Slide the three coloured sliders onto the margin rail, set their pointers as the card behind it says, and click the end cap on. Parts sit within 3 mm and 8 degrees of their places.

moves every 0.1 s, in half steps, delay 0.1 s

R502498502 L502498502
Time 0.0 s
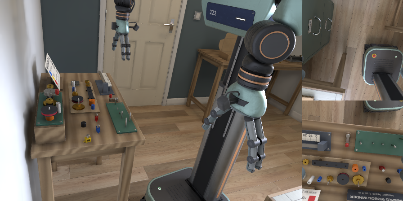C527 R470568505500600500550500413126t500425646i512574647m488574647e486438538 L554569353500600500450500587126t500575645i512426647m488426647e595442354

hold
R504500499498502498500
R509502496493504497500
R513502493491508496500
R517502491487510494500
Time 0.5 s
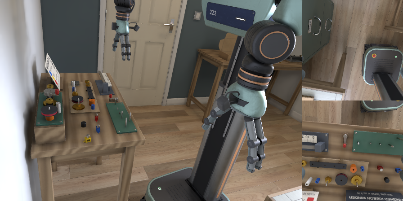C527 R472569504502600497548496412126t500425646i512574647m488574647e486439539 L554569353500600500450500587126t500575645i512426647m488426647e595441354

R520502488482512493500
R521502482480516492500
R520502478476518490500
R521500474471522489500
R521496472469524488500
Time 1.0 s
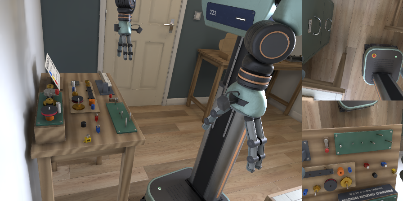C527 R476570498508597477534476409126t500425646i512574647m488574647e486443548 L554569353500600500450500587126t500575645i512426647m488426647e595441354

R517494470470526490500
R512490467466530490500
R508486466464534491500
R502484469466536490500
R497482474466538490500
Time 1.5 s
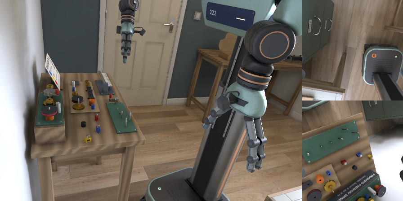C527 R479567488506584446504446416126t500425646i512574647m488574647e489454565 L554569353500600500450500587126t500575645i512426647m488426647e595441354

R492482477466540490500
R486482482468542490500
R482484489470544491500
R479486496472546491500
R480490504473544489500e550572551
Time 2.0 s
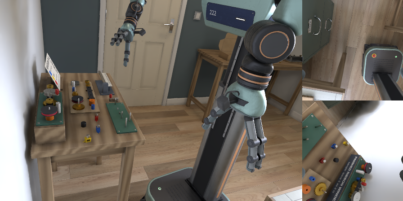C527 R474563482486564425469425442126t500425646i512574647m488574647e497470582 L554568353500600500450500587126t500575645i512426647m488426647e595442354

R481494510475544486500e556578550
R484498513479544486500e554572539
R487504517483542485500e555568530
R491510518484540483500e556568526
R495512519486538482500e555564520
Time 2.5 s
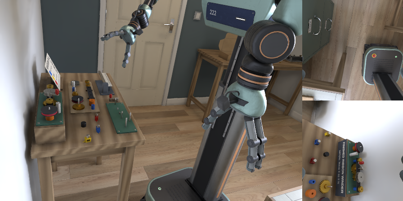C527 R468563485462552424441423477126t500425646i512574647m488574647e511489593 L554569353500600500450500587126t500575645i512426647m488426647e594442354

R501516518490534481500e553560512
R507518515490530480500e551556509
R510518512490526480500e547550503
R514518512492524481500
R516518509494520481500
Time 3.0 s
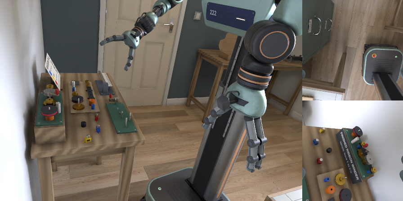C527 R468568489450554432424435505126t500425646i512574647m488574647e526506597 L554568353500600500450500587126t500575645i512426647m488426647e594441354

R518516507495516483500
R517514505495514485500
R517512503495512487500
R513508502496508491500
R510506500497506493500
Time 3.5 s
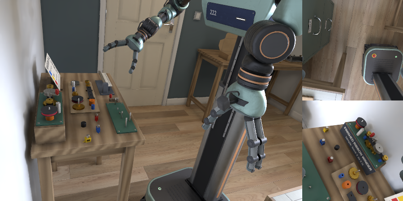C527 R472573490449558436417448519126t500425646i512574647m488574647e536516596 L554569353500600500450500587126t500575645i512426647m488426647e594441354

R508504500497504494500
hold
hold
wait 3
R504496501
hold
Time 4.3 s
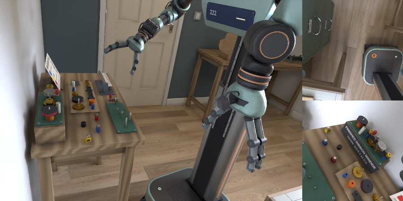C527 R473574490450558436416451522126t500425646i512574647m488574647e539518595 L554569353500600500450500587126t500575645i512426647m488426647e594441354

hold
hold
R502500502 L502502502
R502510502e492506501 L502512502e500514500
R502526502e490522502 L502526500e502530500
R502540502e498542500 L502540500e500542500
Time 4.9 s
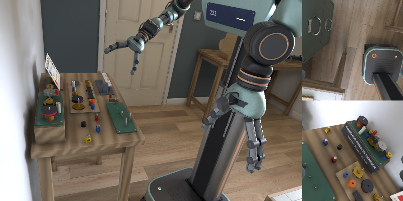C527 R474575490450558436416451522126t500425646i512574647m488574647e538518595 L554570353500600500450500587126t500575645i512426647m488426647e594443354

R502548500e515560493 L502550500e492546500
R502552500e519564492 L502552502e490548500
R502546502e507552497 L502544502e496544501
R502542502e500544498 L502540502e500542500
R502542502e498544498 L502542502e498544500
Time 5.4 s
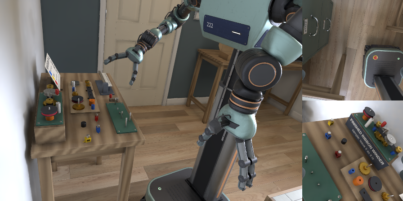C527 R474588490449558436416451522126t500425646i512574647m488574647e541533595 L554583353500600500450500587126t500575645i512426647m488426647e593455354

R500542502e498544498 L502542502e498544500
R500540502e494540501 L502540502e500542500
R502528500e479522506 L502528500e508536500
R502514502e479508506 L502516500e508524500
R502502502
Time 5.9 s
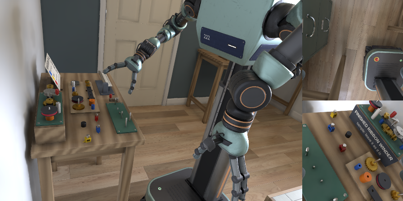C527 R474599490450558436416451522126t500425646i512574647m488574647e539543595 L554594353501600500450500587126t500575645i512426647m488426647e594467354

hold
hold
L502500502
Rt500501500i500499500m500499500
R497502494498504490500t500509500i500491500m500491500
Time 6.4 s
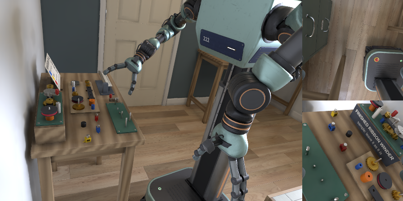C527 R474600490450558436416451522126t500425646i512574647m488574647e538543596 L554595353500600500450500587126t500575645i512426647m488426647e594468354

R491504483494512477500t500512500i500488500m500488500
R485506474491518465500t500511500i500489500m500489500
R484510468490522459500t500508499i500490499m500490499
R483510463491524451500t500507500i500489500m500489500
R480510459492526447500t500506500i500489500m500489500
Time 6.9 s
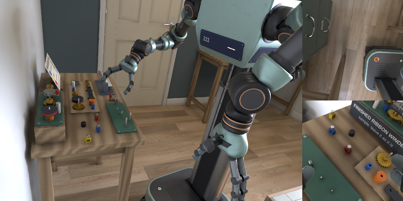C527 R470602484458567439410478537102t500439646i512558647m488558647e542559586 L554595353500600500450500587126t500575645i512426647m488426647e594468354

R478510457493526444500t500506500i500488500m500488500
R478512459495524444500t500507500i500489500m500489500
R480512461502524445500t500507500i500489500m500489500
R482512459508522444500t500508500i500488500m500488500
R484512456514522446500t500509500i500488500m500488500
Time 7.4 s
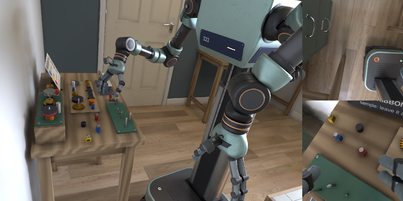C527 R465606472484581444423525558076t500449646i512542647m488542647e535579557 L554595353500600500450500587126t500575645i512426647m488426647e594468354

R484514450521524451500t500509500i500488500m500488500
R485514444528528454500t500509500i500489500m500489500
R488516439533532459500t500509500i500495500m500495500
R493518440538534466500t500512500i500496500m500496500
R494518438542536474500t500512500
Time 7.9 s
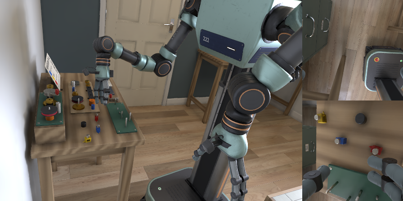C527 R461611457511593465456536582049t500462646i512528647m488528647e522581519 L554595353500600500450500587126t500575645i512426647m488426647e594468354

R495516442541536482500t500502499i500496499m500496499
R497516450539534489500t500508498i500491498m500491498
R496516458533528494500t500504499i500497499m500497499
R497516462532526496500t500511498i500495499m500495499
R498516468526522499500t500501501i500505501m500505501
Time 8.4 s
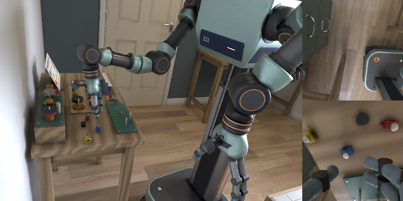C527 R460616443519598495488507599032t500473645i512522646m488522646e515570492 L554595353500600500450500587126t500575645i512426647m488426647e595468354

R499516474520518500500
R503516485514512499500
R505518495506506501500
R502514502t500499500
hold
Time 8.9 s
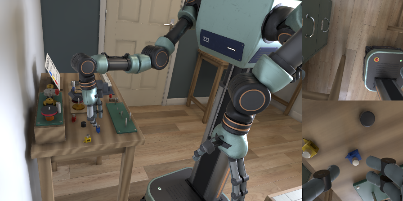C527 R460621438520598508501492600035t500474646i512526647m488526647e512562483 L554595353500600500450500587126t500575645i512426647m488426647e595468354

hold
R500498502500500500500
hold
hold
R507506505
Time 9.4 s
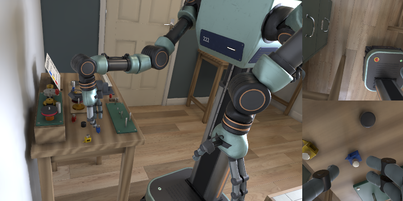C527 R460622438520598508501492600036t500473645i512526647m488526647e512561483 L554595353500600500450500587126t500575645i512426647m488426647e595468354

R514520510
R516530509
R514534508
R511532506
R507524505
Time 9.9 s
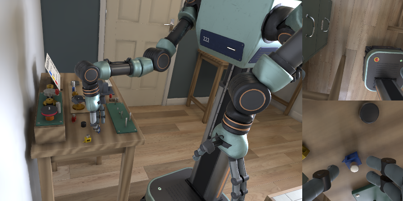C527 R463629439520598507501492600036t500473645i512526647m488526647e514564484 L554595353500600500450500587126t500575645i512426647m488426647e595468354

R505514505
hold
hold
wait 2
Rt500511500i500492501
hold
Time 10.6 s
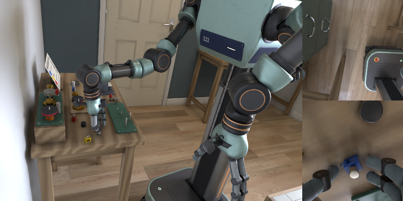C527 R464632439520598508501492600036t500473645i512526647m488526647e515565484 L554595353500600500450500587126t500575645i512426647m488426647e595468354

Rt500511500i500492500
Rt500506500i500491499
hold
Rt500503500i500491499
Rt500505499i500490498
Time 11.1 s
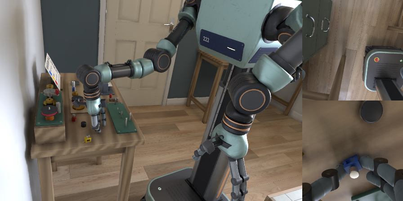C527 R464631439519598508501492600021t500484646i512517647m488526647e515565484 L554595353500600500450500587126t500575645i512426647m488426647e595468354

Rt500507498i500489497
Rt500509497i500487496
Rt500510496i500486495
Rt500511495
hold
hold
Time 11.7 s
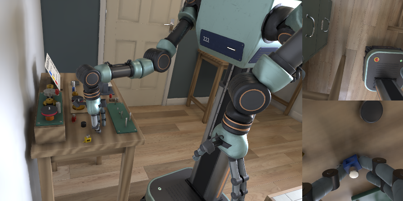C527 R464631439519598508501492600019t500485646i512516648m488526647e515565484 L554595353500600500450500587126t500575645i512426647m488426647e595468354

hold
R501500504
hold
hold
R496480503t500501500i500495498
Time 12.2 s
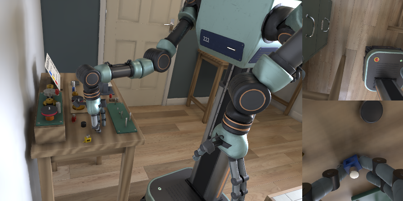C527 R464631439519598507501492600019t500485646i512516648m488526647e515565484 L554595353500600500450500587126t500575645i512426647m488426647e595468354

R491460504500498500500t500502500i500492496
R485454515498494500500t500503500i500491496
R480462534496488501500t500506499i500489495
R469468563493478503500t500508497i500487495
R458468587491468506500t500511496i500487495
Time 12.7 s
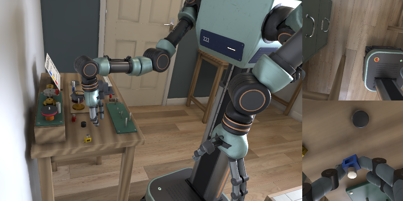C527 R460624443519598507496493600020t500483647i512515647m488526647e514565486 L554595353500600500450500587126t500575645i512426647m488426647e595468354

R452474603491464508500
R449478607493462507500
R448480610496462509500t500504498i500496500
R450484609496464509500t500505497i500494499 L502498502
R451488609498464511500t500507496i500492499
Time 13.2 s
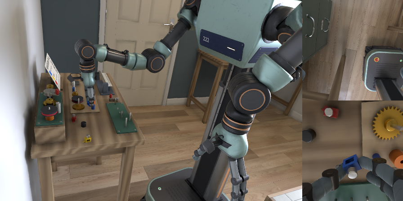C527 R446617470509599505463499593020t500484646i512516647m488526647e510572505 L554595353500600500450500587126t500575645i512426647m488426647e595468354

R448490612500464512500t500508496i500488497
R450494609501468514500t500509496i500486495
R450496611503468516500t500509497
R452500611507470515500
R450502611507470515500
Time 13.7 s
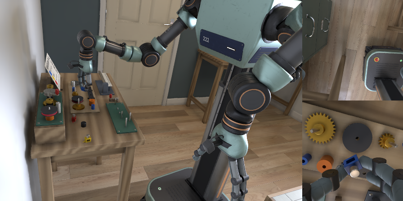C527 R432615499496600506436493577019t500485645i512516648m488526647e505572529 L554595353500600500450500587126t500575645i512426647m488426647e595468354

R453504609509472515500
R458506610511472514500
R460506611511472514500
R464506613512474512500
R469508616514474510500
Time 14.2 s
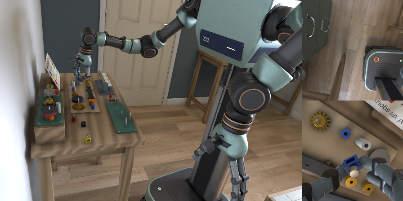C527 R419617530481597511419478555019t500485645i512516648m488526647e505566551 L554595353500600500450500587126t500575645i512426647m488426647e595468354

R477510616514474508500
R488510618513474504500
R500508618514476497500
R516508617513476491500
R530506616511474484500
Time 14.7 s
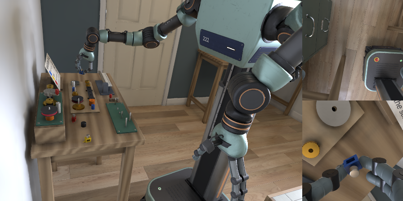C527 R413620562473595518410469530019t500485645i512516648m488526647e507557567 L554595353500600500450500587126t500575645i512426647m488426647e595468354

R547502599508476478500
R559502586505478475500
R559500554504484477500
R553498522503488481500
R541498492502494487500
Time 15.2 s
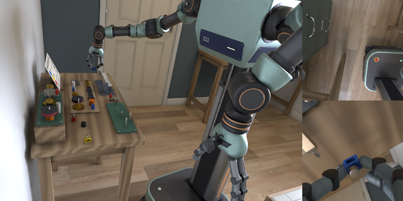C527 R425622588488597520401486508019t500485645i512516648m488526647e510547580 L554595353500600500450500587126t500575645i512426647m488426647e594468354

R528498474
R514498479500500498500
hold
hold
hold
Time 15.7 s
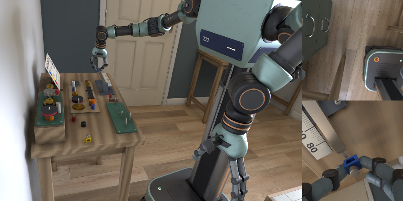C527 R431622585493598520400492505019t500485645i512516648m488526647e512546583 L554595353500600500450500587126t500575645i512426647m488426647e594468354

hold
R504496499
R504496497
R504496497
hold
hold
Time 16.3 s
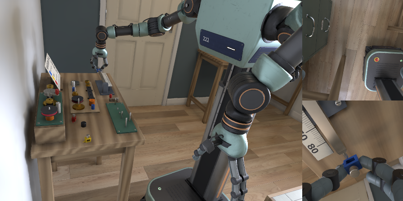C527 R432622584493598520400492505019t500485645i512516648m488526647e512546583 L554595353500600500450500587126t500575645i512426647m488426647e594468354

R505496495493498505500
R510496488487496509500
R513496483491496506500
R512496479
R512496475498500500500
